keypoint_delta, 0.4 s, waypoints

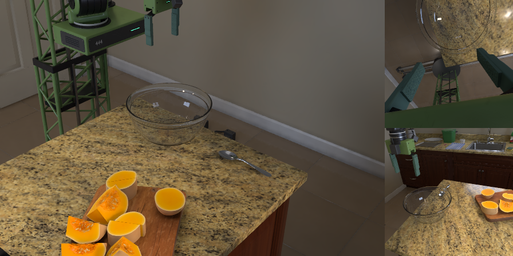R -80 569 1462, 0 100 0, -64 0 -77, 104. Base. Camera 1794, 1 52 85, 100 -2 0

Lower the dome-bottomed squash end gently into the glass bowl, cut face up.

B500488488
